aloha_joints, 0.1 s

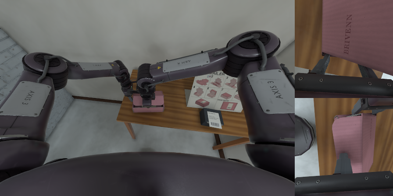R joints 101 10 -114 100 -67 -8 88, 469 4 178, 26 0 -97, 97 2 26, 0. L joints 92 19 -126 67 -49 20 56, 578 119 88, 1 -17 -99, -100 -2 0, 70. Torso joints 812. Base. Head 0 55. Camera 126 1 712, 57 0 -82, 0 -100 0
[1.606, 0.323, -2.201, 1.172, -0.855, 0.352, 0.975, 0.64, 1.769, 0.173, -1.981, 1.745, -1.164, -0.135, 1.541, 0.00, 0.812, 0.000, 0.000, 0.000, 0.001, 0.960]

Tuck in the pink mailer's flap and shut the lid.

[1.588, 0.313, -2.212, 1.162, -0.846, 0.342, 0.968, 0.64, 1.733, 0.166, -2.005, 1.719, -1.137, -0.164, 1.523, 0.02, 0.811, 0.000, 0.000, 0.000, -0.001, 0.959]
